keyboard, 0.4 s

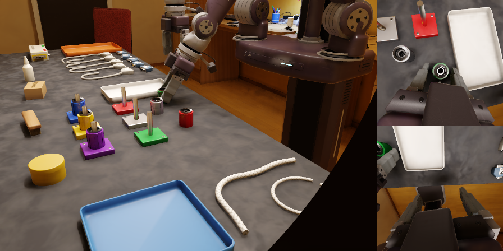R -44 224 1088, 0 100 0, -57 0 82, 94. L -69 305 901, -50 86 -6, -13 -1 99, 56. Camera 328, 0 41 91, 100 0 0

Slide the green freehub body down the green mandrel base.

L> f1 s1
